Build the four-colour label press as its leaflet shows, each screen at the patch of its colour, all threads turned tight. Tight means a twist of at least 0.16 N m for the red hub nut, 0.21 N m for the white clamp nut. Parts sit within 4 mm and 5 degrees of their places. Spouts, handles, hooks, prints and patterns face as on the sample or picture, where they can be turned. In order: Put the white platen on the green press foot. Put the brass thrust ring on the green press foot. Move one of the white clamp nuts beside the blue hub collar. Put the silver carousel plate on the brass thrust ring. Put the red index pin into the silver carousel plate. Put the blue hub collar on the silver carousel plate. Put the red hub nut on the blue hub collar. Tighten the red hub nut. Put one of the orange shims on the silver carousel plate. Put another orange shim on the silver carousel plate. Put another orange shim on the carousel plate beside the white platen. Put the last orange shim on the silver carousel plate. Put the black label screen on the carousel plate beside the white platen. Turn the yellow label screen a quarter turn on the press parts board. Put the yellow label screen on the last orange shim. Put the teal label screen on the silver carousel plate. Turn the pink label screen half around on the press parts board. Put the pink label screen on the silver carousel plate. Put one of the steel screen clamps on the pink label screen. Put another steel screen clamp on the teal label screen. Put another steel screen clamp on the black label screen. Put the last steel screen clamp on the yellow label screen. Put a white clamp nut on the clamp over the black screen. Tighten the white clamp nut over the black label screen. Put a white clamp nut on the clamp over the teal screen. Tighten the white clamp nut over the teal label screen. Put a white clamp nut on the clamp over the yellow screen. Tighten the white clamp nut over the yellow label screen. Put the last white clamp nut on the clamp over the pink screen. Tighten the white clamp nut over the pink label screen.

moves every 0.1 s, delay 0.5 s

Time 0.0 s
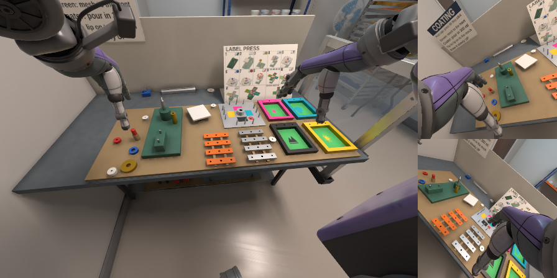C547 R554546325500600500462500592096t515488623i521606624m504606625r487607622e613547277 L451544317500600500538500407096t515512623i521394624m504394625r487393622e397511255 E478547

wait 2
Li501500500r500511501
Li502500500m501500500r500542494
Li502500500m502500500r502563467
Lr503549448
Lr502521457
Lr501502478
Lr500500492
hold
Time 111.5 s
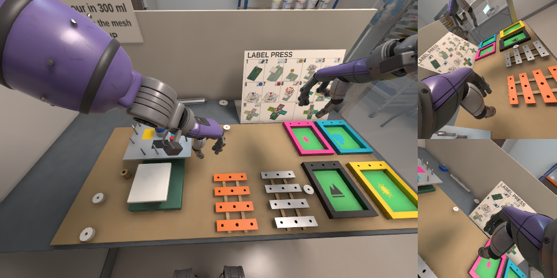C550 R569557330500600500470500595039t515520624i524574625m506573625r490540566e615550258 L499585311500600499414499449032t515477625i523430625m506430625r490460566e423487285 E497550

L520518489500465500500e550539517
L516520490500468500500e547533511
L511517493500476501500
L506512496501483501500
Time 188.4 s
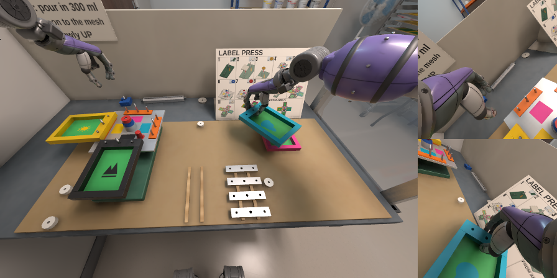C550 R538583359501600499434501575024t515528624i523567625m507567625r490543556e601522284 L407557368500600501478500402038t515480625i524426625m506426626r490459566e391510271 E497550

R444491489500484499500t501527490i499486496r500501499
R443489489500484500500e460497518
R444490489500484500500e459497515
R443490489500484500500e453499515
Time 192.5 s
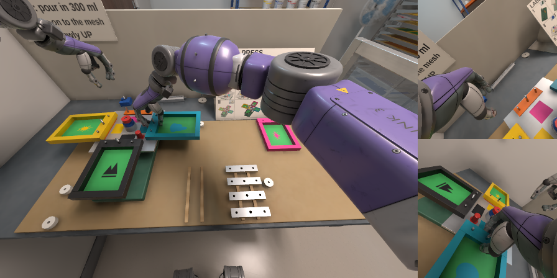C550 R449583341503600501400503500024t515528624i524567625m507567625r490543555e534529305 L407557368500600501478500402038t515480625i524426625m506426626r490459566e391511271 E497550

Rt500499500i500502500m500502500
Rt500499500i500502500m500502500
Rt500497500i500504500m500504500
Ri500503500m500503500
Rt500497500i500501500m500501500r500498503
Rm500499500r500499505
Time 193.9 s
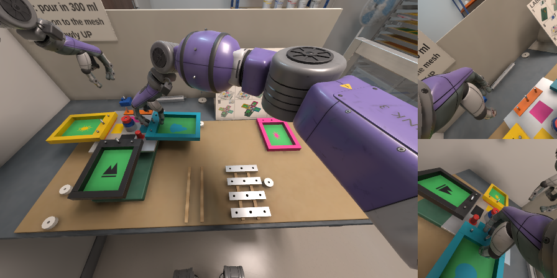C550 R449580341504600501400504500035t515521624i524572625m507572625r490541563e534528304 L407557368500600500478500402038t515480625i524426625m506426626r490459566e391511271 E497550

R556502514499518500500e548491493
R555506514500519501500e547494490
R554509513500519501500e543496489
R554512513500519500500e539498487
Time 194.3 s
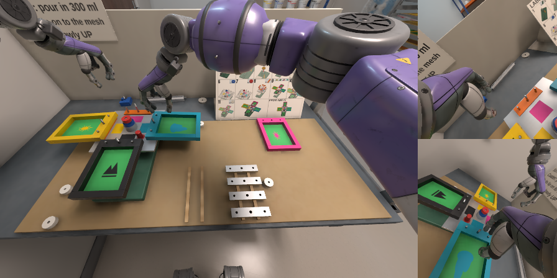C550 R461569344503600501401503517039t515520624i524574625m506574625r490541565e545519305 L407557368500600501478500402038t515480625i524426625m506426626r490459566e391511271 E498550

R555512514500520500500e537498485
R554514513500520500500e533500485
R555515514500521500500e532502484
R554516513500521500500e527502485
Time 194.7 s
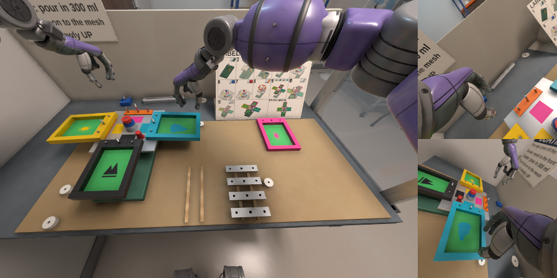C550 R484570350502600500410502543039t515520624i524574625m506574625r490541566e566515302 L407557368500600501478500402038t515480625i524426625m506426626r490459566e391511271 E498550

R553516513500520500500e525504485
R554518513500520500500e522505486
R554518514500520500500
R553518513501519500500
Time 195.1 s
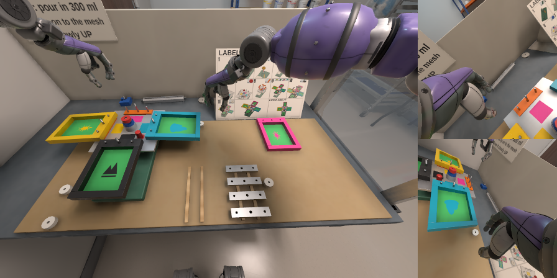C550 R507575356501600499426501567039t515520624i524574625m506574625r490541566e581514296 L407557368500600500478500402038t515480625i524426625m506426626r490459566e391510271 E498550

R554520513500519499500
R552520513500519500500e511508492
R550520513501518500500e508507494
R549521512501516500500
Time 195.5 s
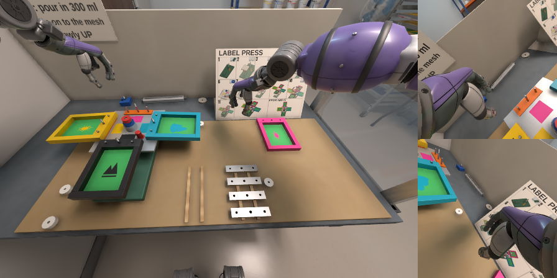C550 R530582362500600499449501586039t515520624i524574625m506574625r490541566e592516290 L407557368500600500478500402038t515480625i524426625m506426626r490459566e391511271 E498550

R546520511500514499500
R535518508500512499500
R522512505501509500500
R510507503501505500500
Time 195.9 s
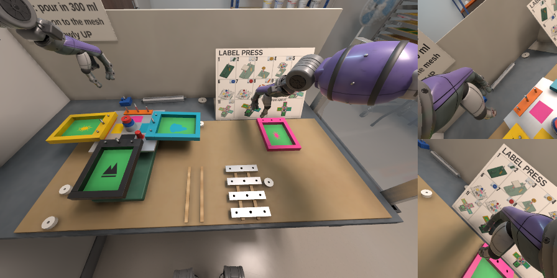C550 R552590367499600499475501597039t515520624i524574625m506574625r490541566e599519285 L407557368500600500478500402038t515480625i524426625m506426626r490459566e391510271 E497550

R503503501
hold
hold
R500507500
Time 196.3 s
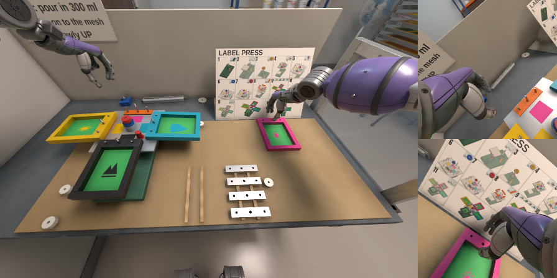C550 R569598371499600500494500600039t515520624i524574625m506574625r490541566e601524283 L407557368500600500478500402038t515480625i524426625m506426626r490459566e390511271 E497550

R500513500500499499500
R500515500
R499512500t500503500i500498500m500498500
R500510500t500509500i500492500m500493500e496503505
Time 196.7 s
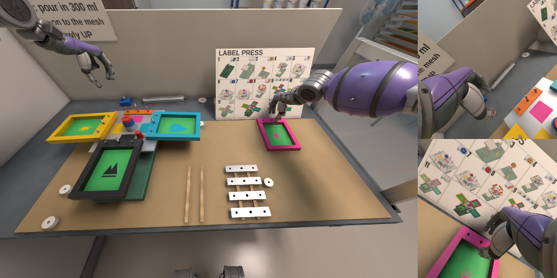C550 R570600372499600500496500600039t515520624i524574625m506574625r490541566e601525283 L407557368500600501478500402038t515480625i524426625m506426626r490459566e391511271 E497550

R500509500t500506500i500494501m500495501
Rt501508498i499497499m500497499r500500499
R500502500t502517495i499493498m500493497r500500497
Rt503527490i498488496m500488495
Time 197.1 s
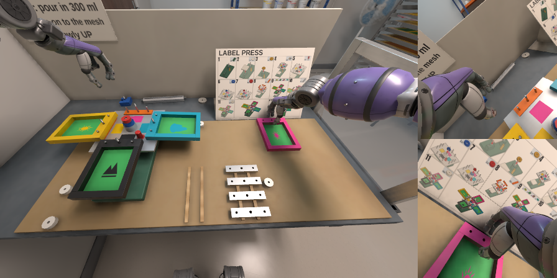C550 R570604372500600500496500600039t515520624i524574625m506574625r490541566e601527284 L407557368500600500478500402038t515480625i524426625m506426626r490459566e391511271 E497550

Rt503526490i498487496m500487495r500500497
Rt502526491i498486496r500500497
Rm499487495r500500497
Rr500500497
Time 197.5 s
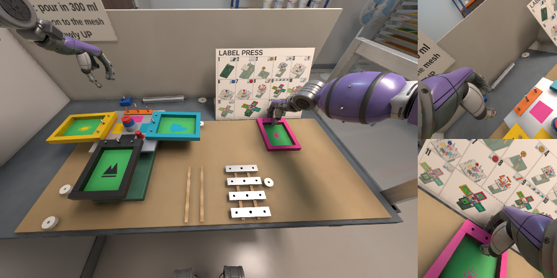C550 R570607372500600500496500600027t515527624i524568625m506569625r490541566e600528285 L407557368500600501478500402038t515480625i524426625m506426626r490459566e391511271 E497550

Rr500500497
R500500500
Ri499486496r500501498
R500495500
R500485500
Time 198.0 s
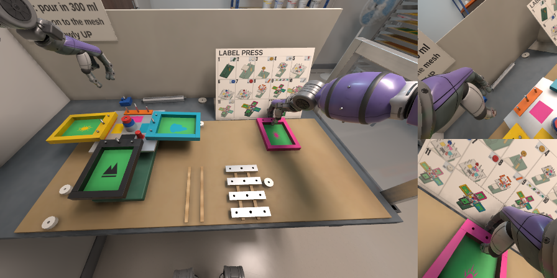C550 R570607372500600500496500600024t515529624i523568625m506568624r490541561e600528285 L407557368500600500478500402038t515480625i524426625m506426626r490459566e391511271 E497550

R497480498500495500500r500501499
R492483494499486500500
R486488489499476500500
R480492484499469500500
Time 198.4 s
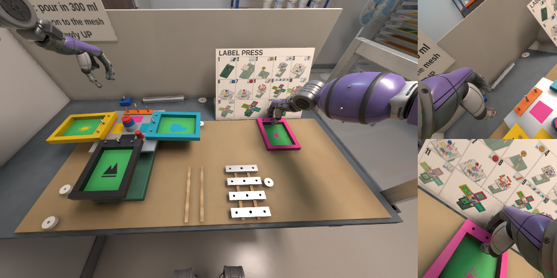C550 R570607372500600500496500600024t515529624i523568625m506568624r490541558e600528285 L407557368500600500478500402038t515480625i524426625m506426626r490459566e391511271 E497550

R477494481499465500500
R477496480499464500500
R477497480499463500500e500510500
R477499481499463500500e496508503
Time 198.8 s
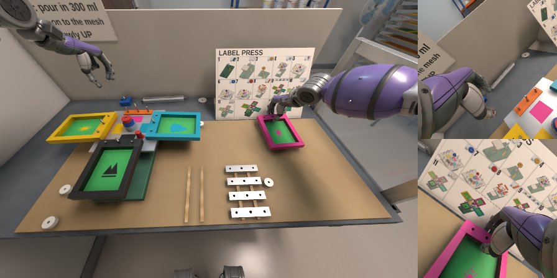C550 R569601371500600500487500599024t515528624i524567625m506568624r490542557e602526283 L407557368500600501478500402038t515480625i524426625m506426626r490459566e391511271 E497550

R477499482499463500500
R479500483499464500500
R478500482499464500500
R479500483500464500500
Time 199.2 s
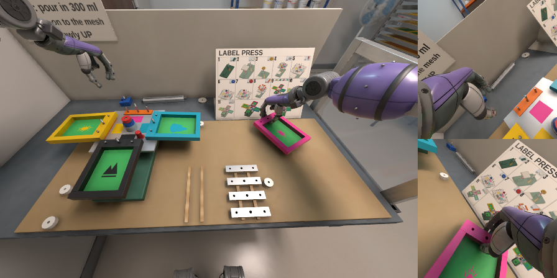C550 R560598364501600500443501582024t515528624i524567625m506568624r490542556e604528280 L407557368500600500478500402038t515480625i524426625m506426626r490459566e391511271 E497550

R479500483500463499500e481504516
R480501483500464499500e479501518
R479500483500464499500e478501517
R480500483500465499500e476503518
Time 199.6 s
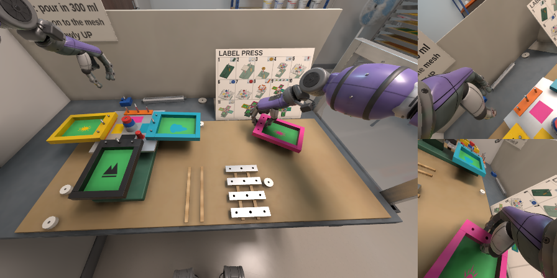C550 R551598356501600500409501542024t515528624i524567625m506568624r490542556e601532283 L407557368500600500478500402038t515480625i524426625m506426626r490459566e391511271 E497550

R479500484500465499500e475502516
R479502483500464500500e474501515
R479502483500465499500e473501515
R478501482500464499500e473500513
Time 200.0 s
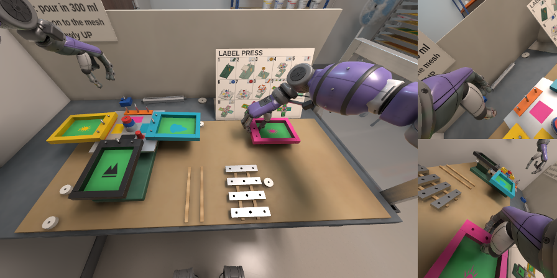C550 R542598349501600501400501490024t515528624i524567625m506568624r490542556e594534289 L407557368499600501478500402038t515480625i524426625m506426626r490459566e391511271 E497550

R478502482500464499500e473500512
R477502481500464500500e473500511
R477504481500465500500e473500509
R477505481500467500500e474500508
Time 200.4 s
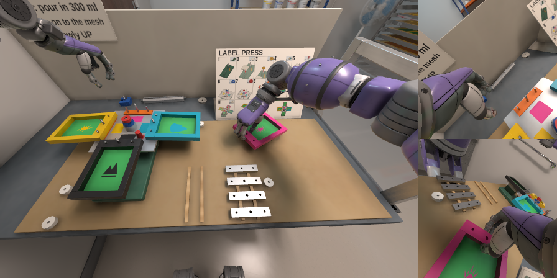C550 R533599341501600502418502442024t515528624i524567625m506568624r490542556e584535295 L407557368499600500478500402038t515480625i524426625m506426626r490459566e391511271 E497550

R480505483500471500500
R486505489501478499500
R492503494501486500500
R497502497500494500500
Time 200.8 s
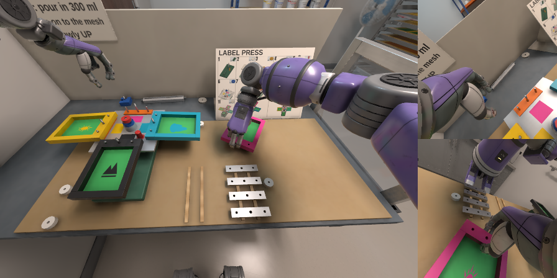C550 R524599334500600503459503409024t515528624i524567625m506568624r490542556e573535300 L407557368499600500478500402038t515480625i524426625m506426626r490459566e391510271 E497550

hold
hold
hold
R500506500501501500500
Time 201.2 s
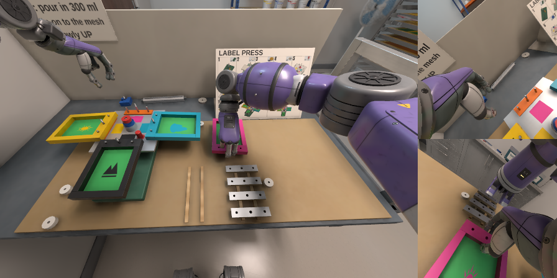C550 R516602327499600503500503400024t515528624i524567625m506568624r490542556e564536303 L407557368500600500478500402038t515480625i524426625m506426626r490459566e391511271 E498550

R500512500502501499500
R500513500
R499509500
R500505500
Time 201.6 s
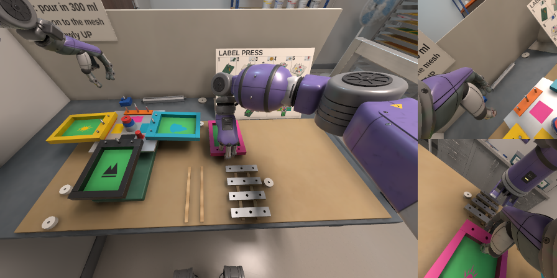C550 R515602326499600503505503400024t515528624i524567625m506568624r490542556e562536303 L407557368500600501478500402038t515480625i524426625m506426626r490459566e391511271 E497550

hold
hold
Rt501514496i499493498m500494498
Rt500501500i500499500m500499500
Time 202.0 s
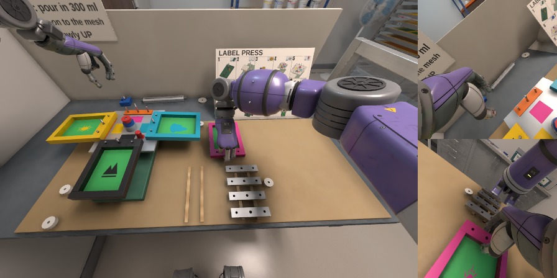C550 R515607326500600504504504400024t515528624i524567625m506568624r490542556e562538303 L407557368500600500478500402038t515480625i524426625m506426626r490459566e391511271 E497550

Rt500499500i500501500m500501500
Rt500499500i500502500m500502500
Rt500499500i500502500m500502500
Rt500498500i500503500m500503500
Rt500497500i500503500
Rt500496500i500502500r500499502
Rt501497500r500499505
Rm500500501r500498506
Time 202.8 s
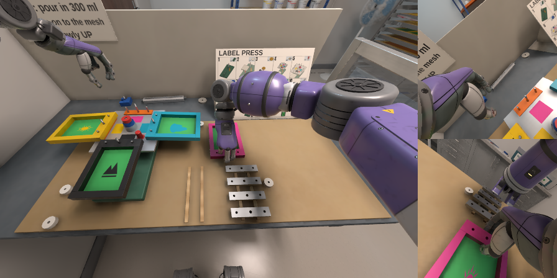C550 R515607326500600504504504400030t514525624i524570625m506570624r490542556e562539303 L407557368500600500478500402038t515480625i524426625m506426626r490459566e391511271 E497550

Rr500499506
Rr500499504
Rr500500503 L506501498
Rm500501500 L517502493500499500500
L531504488500498500500
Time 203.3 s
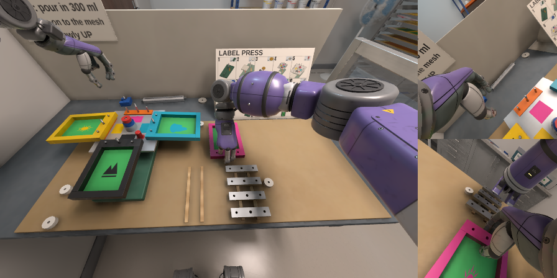C550 R515607326500600504504504400036t514522624i524572625m506572624r490541559e562539303 L407557368500600500478500402038t515480625i524426625m506426626r490459566e391511271 E497550

L543506483500497500500
L551508480500496500500e501489497
L553509480500496500500e505487501
R500495500 L554509480500497499500
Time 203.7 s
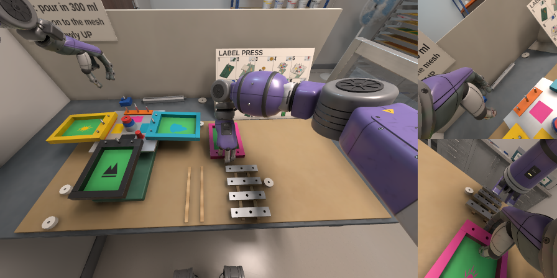C550 R515607326500600504504504400036t515521624i524572625m506572625r490540565e562539303 L408557367500600500478500402038t515480625i524426625m506426626r490459566e390511271 E497550

R500484500 L552510480499497499500
R502477502500505500500t500498500i500501500m500501500e508486500 L554510479499496499500
R506477504500513500500e513487499 L554510479500496500500
R512479508499521500500t500499500e519489496 L552511480500496500500
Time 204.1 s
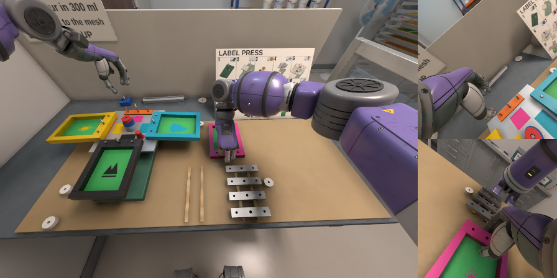C550 R515607326500600504504504400037t515521624i524572625m506573625r490540566e562539303 L424560361499600501482500402038t515480625i524426625m506426626r490459566e390508269 E497550

R518477513499529501500e526490493 L552511481500496499500
R522476516500534501500e531490490 L553513480499496499500
R523477517500535500500e531491488 L552513480499496500500
R523478517499536500500e530491487 L552515480500496500500
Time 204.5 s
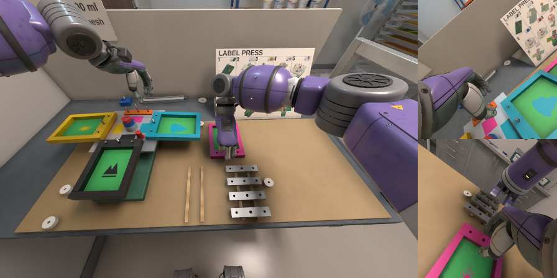C550 R515602327500600504502504400037t515521624i524573625m506573625r490540566e564536303 L447564352499600500487500401038t515480625i524426625m506426626r490459566e394504272 E498550

R522480516499536501500e530492486 L551516480500496500500
R522480516500536501500e531491483 L551517480500496499500
R523481516500536501500e529491483 L551519480500497499500
R522482516500536500500 L549522481500497500500
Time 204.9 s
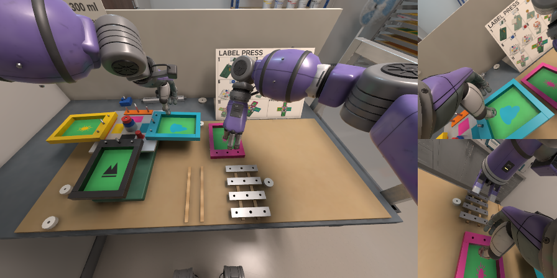C550 R522593331501600504464504407039t515520624i524573625m506574625r490540566e574532301 L469569344500600500492500400038t515480625i524426625m506426626r490459566e404501281 E498550

R522482516500536500500 L548526482500497500500e551515517
R522482515500536501500 L541531485500497500500e545517513
R522482515500536501500 L529536489500497500500e535524510
R522483516500536500500 L517537493e524524508
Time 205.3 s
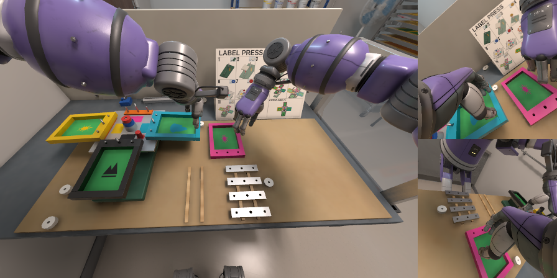C550 R532583338502600502421503438039t515520624i524573625m506574625r490540566e586528295 L491575335500600500498500400038t515480625i524426625m506426626r490459566e422501291 E498550

R522482517500536500500 L507531497e510525505
R523483516500537501500 L501521499
R524482516501537501500e515489482 L500509500
R524481517501537501500e510486486
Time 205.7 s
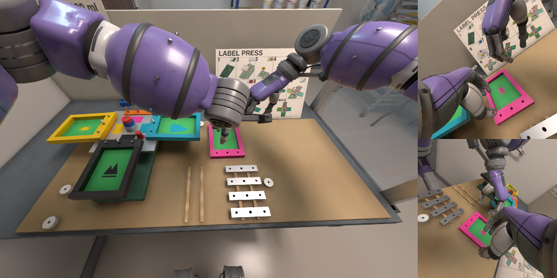C550 R541576345502600501401502486039t515520624i524573625m506574625r490540566e597524287 L511586328500600500503500400038t515480625i524426625m506426626r490459566e442507298 E498550

R525482518500536500500e507486488 L500500500
R525484518500535500500e504486491
R526483519501535500500
R521487516501530500500
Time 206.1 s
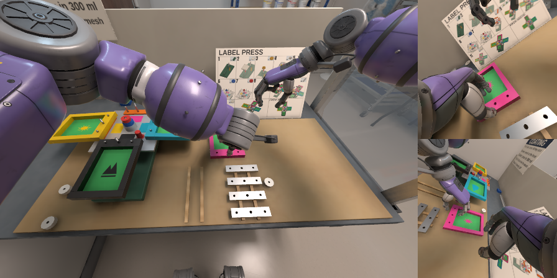C550 R550568352501600499407501538039t515520624i524573625m506574625r490540566e605520279 L515598326500600500504500400038t515480625i524426625m506426626r490459566e448517300 E497550

R515493511500523500500
R509497507500514500500
R504500503500506500500
hold
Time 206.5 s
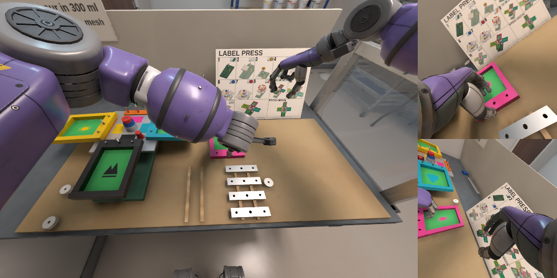C550 R561561359500600500439500579039t515520624i524573625m506574625r490540566e608515274 L515599326500600500504500400038t515480625i524426625m506426626r490459566e449517301 E497550

hold
hold
hold
hold
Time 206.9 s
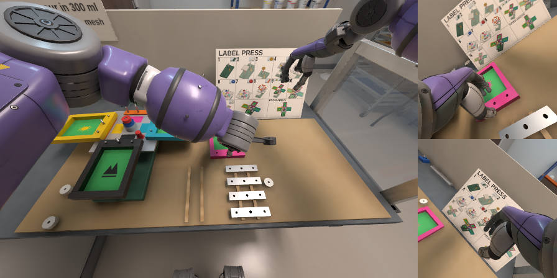C550 R568557364500600500469500595039t515520624i524573625m506574625r490540566e608512274 L515599326500600500504500400038t515480625i524426625m506426626r490459566e449517301 E497550

L499500500
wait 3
L501507500
L502514500500499499500e498519502
R500500500 L501515500e497523502
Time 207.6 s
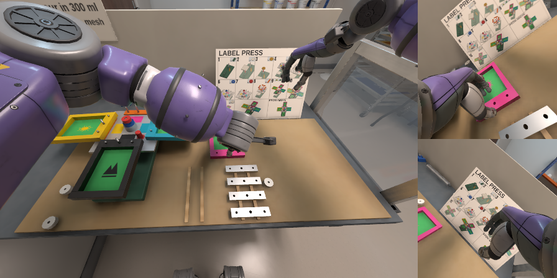C550 R568557365500600500470500595039t515520624i524573625m506574625r490540566e608512274 L515599326500600500504500400038t515480625i524426625m506426626r490459566e448517301 E497550

L500512501t500495500i500503500m500503500e497518501
L500510501t500493500i500509500m500509500
L500509499i500511500m500511500
L500506499t500499500i499506500m500506500
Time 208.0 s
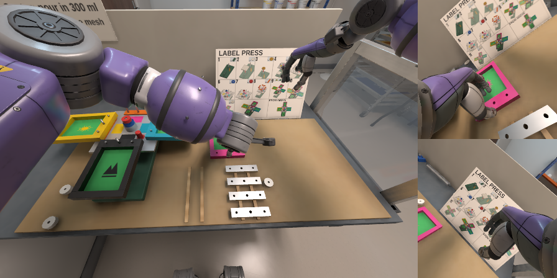C550 R568557365500600500470500595039t515520624i524573625m506574625r490540566e608512274 L515601326500600500504500400038t515480625i524426625m506426626r490459566e448518301 E498550

Lt500493498i499502499m500503498
Lt501481495i498507498m499507497r500500498
Lt503471490i498512496m499512494r500500497
Lt503470489i498515495m499515494r500500497
